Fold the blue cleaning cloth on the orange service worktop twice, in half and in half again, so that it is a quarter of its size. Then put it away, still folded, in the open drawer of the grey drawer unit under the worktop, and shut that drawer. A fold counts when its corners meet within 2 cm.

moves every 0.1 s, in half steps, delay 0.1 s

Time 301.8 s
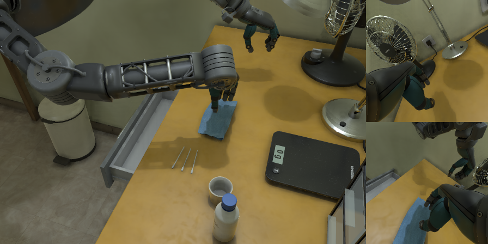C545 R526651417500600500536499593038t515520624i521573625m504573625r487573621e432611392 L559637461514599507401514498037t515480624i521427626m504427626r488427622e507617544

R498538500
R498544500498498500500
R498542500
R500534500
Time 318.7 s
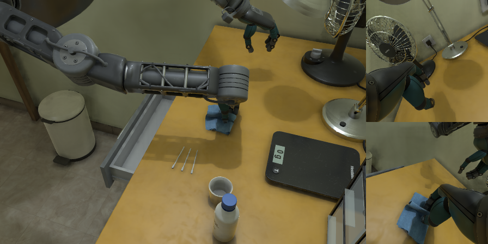C545 R532662416505600499517500599012t515533625i521560626m504561626r488563621e442609406 L559637461514599507401514498037t515480624i521427626m504427626r488427622e507617544

Rt500506500i500494500m500494500r500496500
Rt500506500i500494500m500494500r500496500
Rt500508499i500493499m500494499r500496500
Rt500507499i500493498m500493499r500496500
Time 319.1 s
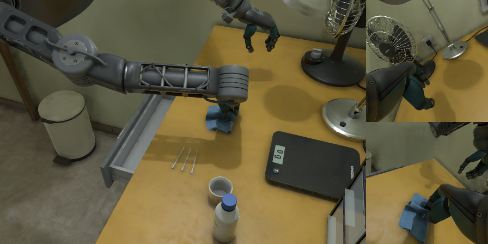C545 R532662416505600499517500598001t515538626i521554627m504554626r488557621e442609405 L559637461514599507401514498037t515480624i521427626m504427626r488427622e507617544

Rt501507498i499495499m500497499r500491500
Rt501512496i499492497m501496498r500491500
Rt501517494i499490496m501495497
Rt502518494i499490496m501494497
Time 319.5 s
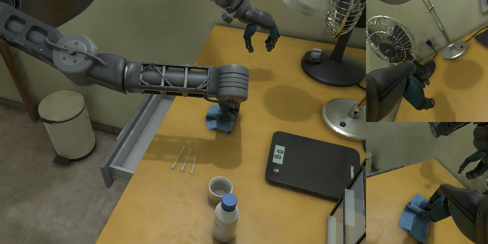C545 R532662416505600499517500598000t514537626i521552626m504553627r488549622e442609405 L559637461514599507401514498037t515480624i521427626m504427626r488427622e507617544

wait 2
R498504500
R498502500
R498498500
R497490497i499492497
R497478497500502502500
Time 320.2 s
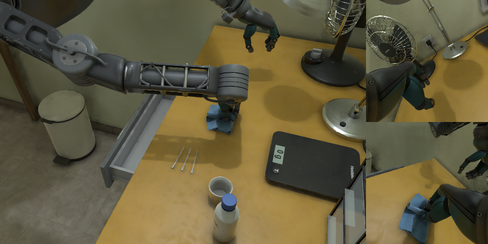C545 R532661416505600499517500598000t514537626i521550625m504552626r488547621e441609405 L559637461514599507401514498037t515480624i521427626m504427626r488427622e507617544

R498466500498504501500e492488480
R496458499497506503500e493484478
R495456497497506503500e489482477
R492458492493510504500e489484475
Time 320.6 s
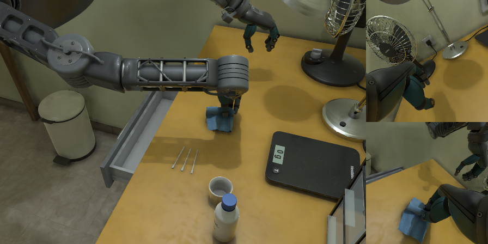C545 R531655416504600497520502598000t514537626i522550625m504552626r488547621e440607402 L559637461514599507401514498037t515480624i521427626m504427626r488427622e507618544

R489460487490512506500e486486474
R487464478486514509500e487484478
R484468474481516510500
R482472473481516510500 L500500500
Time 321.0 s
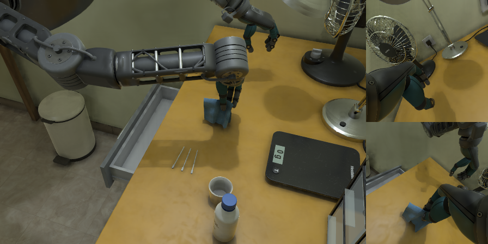C545 R529647413499600490527510596000t514537626i522550625m504552626r488547621e438604397 L559637461514599507401514498037t515480624i521427626m504427626r488427622e507618544

R483474475482516508500
R488482481486512507500
R493486488490508506500
R496494493
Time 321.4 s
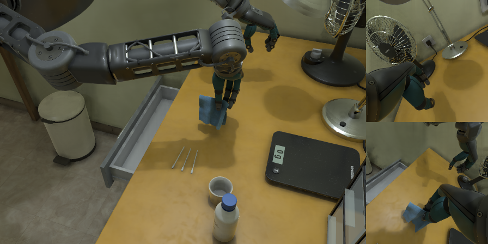C545 R525642407492597478537523590000t514537626i522550625m504552626r488547621e436601393 L559637461514599507401514498037t515480624i521427626m504427626r488427622e507618543

hold
hold
hold
hold
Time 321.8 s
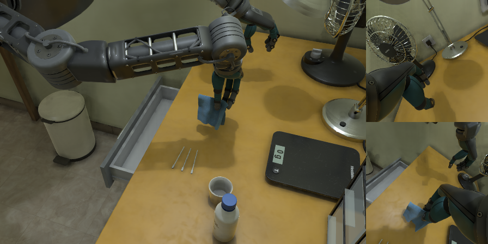C545 R525641406490597476538526589000t514537626i522550625m504552626r488547621e436600393 L559637461514599507401514498037t515480624i521427626m504427626r488427622e507618543

hold
hold
hold
hold
R501504504498500500500
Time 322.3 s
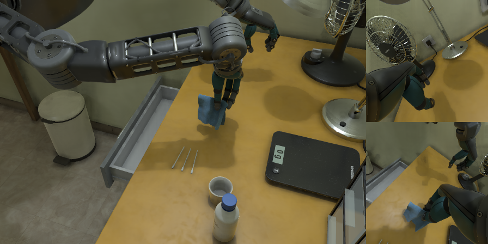C545 R525641406490597477538526589000t514537626i522550626m504552626r488547621e436600393 L559637461514599507401514498037t515480624i521427626m504427626r488427622e507618543

R504510509
R507518516498500501500
R509524523495500503500
R511528531
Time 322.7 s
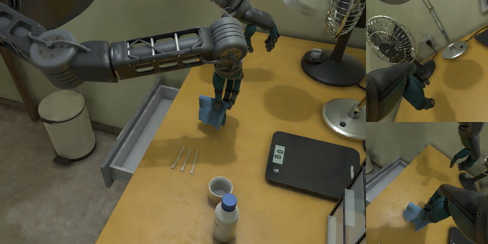C545 R526644409489596474537528588000t514537626i522550626m504552626r488547621e437601395 L559637461514599507401514498037t515480624i521427626m504427626r488427622e507618543

R512528538
R511526540
R513526540
R515528541502500499500
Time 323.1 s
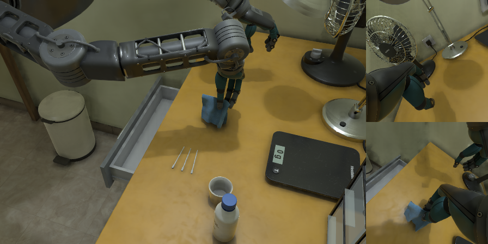C545 R528649416489596474537529588000t514537626i522550626m504552626r488547621e439603398 L559637461514599507401514498037t515480624i521427626m504427626r488427622e507618543

R515530541505500497500
R514530538507500497500
R512528536507500497500
R511524533507500496500
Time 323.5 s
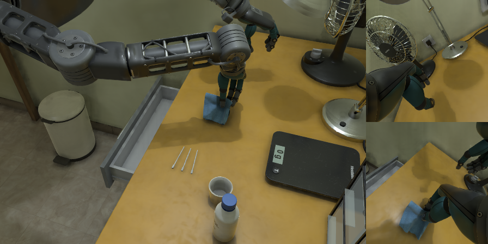C545 R531655424490597477538525589000t514537626i522550626m504552626r488547621e441606403 L559637461514599507401514498037t515480624i521427626m504427626r488427622e507618543

R509518531507500496500
R507512522507500496500
R505508515
R503504507502500499500
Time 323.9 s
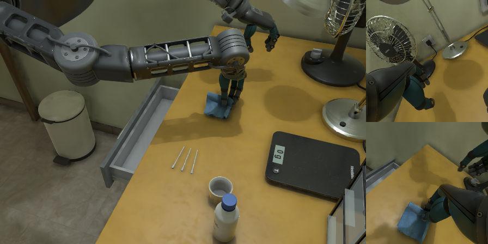C545 R533659430492598482538520590000t514537626i522550626m504552626r488547621e442609406 L559637461514599507401514498037t515480624i521427626m504427626r488427622e507618543

R501502502
hold
hold
R500494498
R499488496502500500500
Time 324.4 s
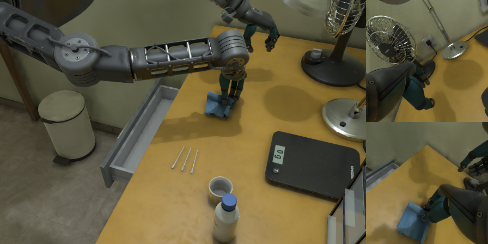C545 R533659431493598482538519590000t514537626i522550626m504552626r488547621e442609406 L559637461514599507401514498037t515480624i521427626m504427626r488427622e507618543

R496476491
R493468488504500499500e489484477
R487456487e485484470
R483450486502502499500e484484465
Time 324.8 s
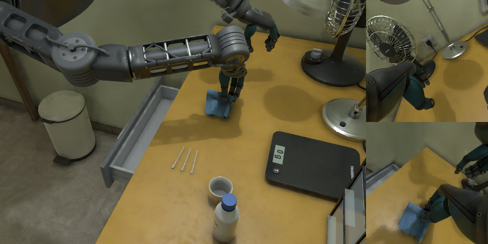C545 R532655429493598484538517591000t514537626i522550626m504552626r488547621e441607404 L559637461514599507401514498037t515480624i521427626m504427626r488427622e507618543

R478442491502502499500e482488465
R472440496502504500500
R463442501502504500500
R455448508500504500500
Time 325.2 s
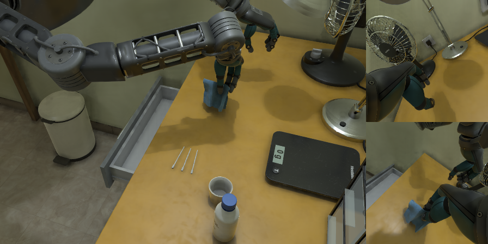C545 R528644427494599486540516590000t514537626i522550626m504552626r488547621e437605396 L559637461514599507401514498037t515480624i521427626m504427626r488427622e507618544

R441460517500506502500
R428472526499508504500
R416486534497508503500e452508452
R409494538497506503500e449506453
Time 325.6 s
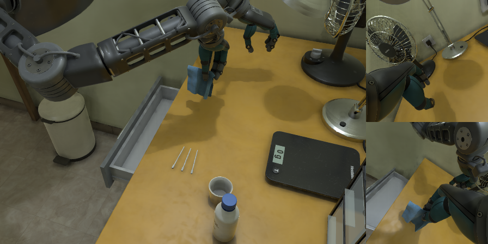C545 R514634431492599485544517588000t514537626i522550626m504552626r488547621e427605384 L559637461514599507401514498037t515480624i521427626m504427626r488427622e507618544

R404498541497506503500
R404498543497508503500
R403500545497508503500
R404502543497508503500
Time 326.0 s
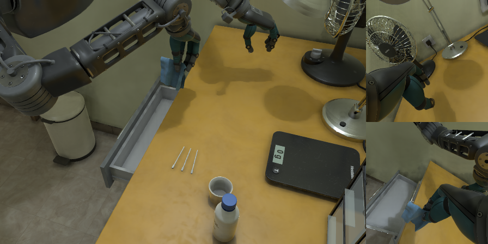C545 R496634439491598483548520585000t514537626i522550626m504552626r488547621e420607378 L559637461514599507401514498037t515480624i521427626m504427626r488427622e507618544

R413512539497508503500
R424528533497508503500
R440552527499506504500
R456574520499504504500
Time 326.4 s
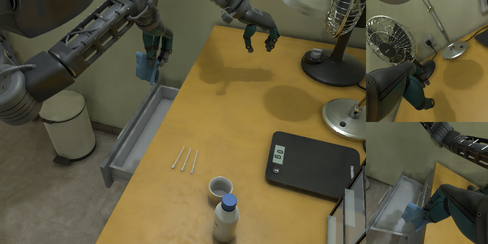C545 R476638447488597481553523582000t514537626i522550626m504552626r488547621e411611373 L559637461514599507401514498037t515480624i521427626m504427626r488427622e507618544

R472596514497504503500e478534499
R481610512497504503500e479536501
R486614509498504501500
R486616509498504501500
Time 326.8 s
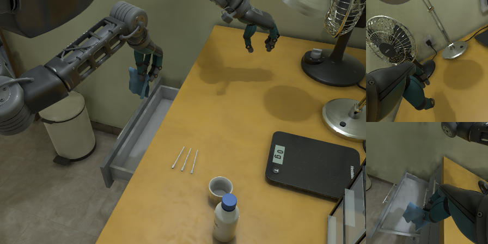C545 R471655450485597480555525580000t514537626i522550626m504552626r488547621e407616373 L559637461514599507401514498037t515480624i521427626m504427626r488427622e507618544

R486616509498504501500
R486616509498504501500
R486616507496504501500
R484616507496504501500
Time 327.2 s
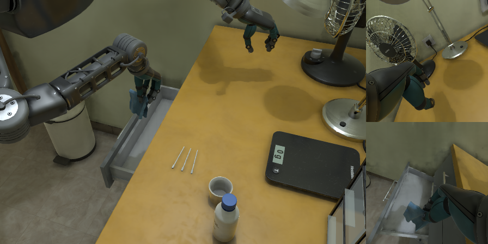C545 R468679452483596479557527578000t514537626i522550626m504552626r488547621e403626376 L559637461514599507401514498037t515480624i521427626m504427626r488427622e507618544

R486614509498504501500
R486612509498504501500e491538522
R488608507498504501500e494536523
R491604504e494536523
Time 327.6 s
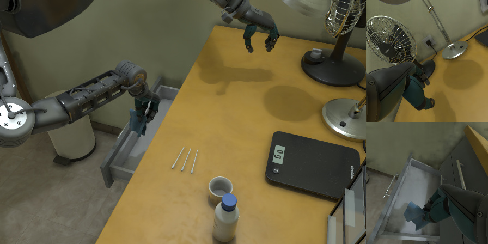C545 R465706453481595477559530575000t514537626i522550626m504552626r488547621e401637382 L559637461514599507401514498037t515480624i521427626m504427626r488427622e507617544

R495600503e496536526
R498594501e496532528
R498590501e499530529
R498586500e499528529
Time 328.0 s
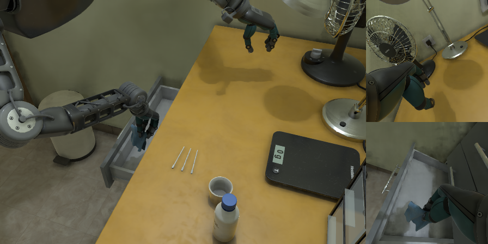C545 R464724454480595477559531574000t514537626i522550626m504552626r488547621e400642386 L559637461514599507401514498037t515480624i521427626m504427626r488427622e507618543

R500576500e502526527
R500564500e502522525
R500546500e502516519
R500530500e501510513
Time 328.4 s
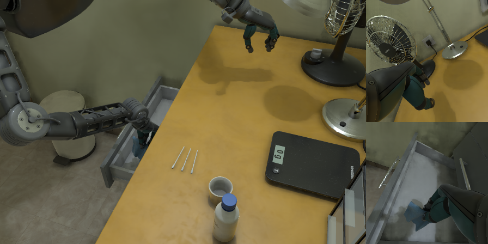C545 R464740454480595477559531574000t514537626i522550626m504552626r488547621e401648392 L559637461514599507401514498037t515480624i521427626m504427626r488427622e507618543

R500514498e501504506
Re500502502
R500500500498502500500
hold
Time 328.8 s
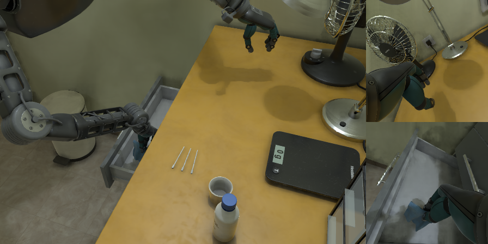C545 R464744454480595477559530574000t514537626i522550626m504552626r488547621e401649393 L559637461514599507401514498037t515480624i521427626m504427626r488427622e507617544

hold
hold
hold
hold
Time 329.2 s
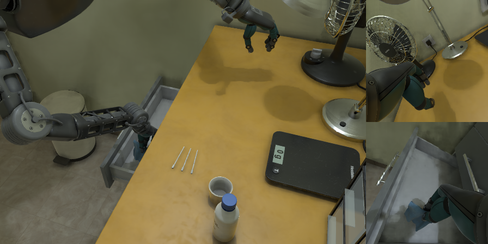C545 R464744454480595476560531574000t514537626i522550626m504552626r488547621e401649394 L559637461514599507401514498037t515480624i521427626m504427626r488427622e507618544

hold
R500506500
R501512502
R503524505502500499500
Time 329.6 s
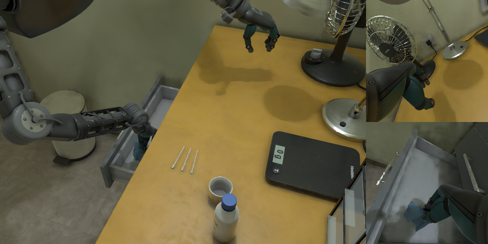C545 R464745454480595476560531574000t514537626i522550626m504552626r488547621e401649394 L559637461514599507401514498037t515480624i521427626m504427626r488427622e507618544

R506532508
R509538512
R512536517500500498500
R519534523
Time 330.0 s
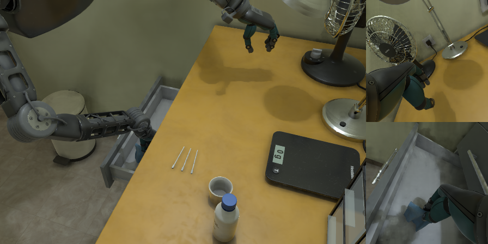C545 R466753457481596477560530574000t514537626i522550626m504552626r488547621e403653399 L559637461514599507401514498037t515480624i521427626m504427626r488427622e507618544

R522530528
R525528533
R527526533502500499500
R528526531503500497500
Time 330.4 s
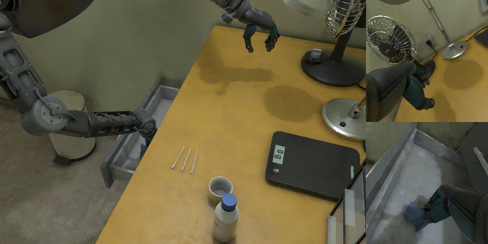C545 R470758462481596477560529574000t514537626i522550626m504552626r488547621e406655406 L559637461514599507401514498037t515480624i521427626m504427626r488427622e507618543

R526526529503500497500
R522524528503500497500
R520522527505500495500
R516518520
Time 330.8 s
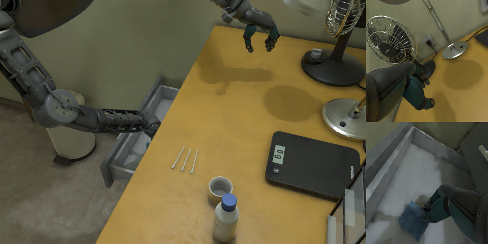C545 R475763468483596480561526575000t514537626i522550626m504552626r488547621e411657416 L559637461514599507401514498037t515480624i521427626m504427626r488427622e507618543

R511512513
hold
hold
hold
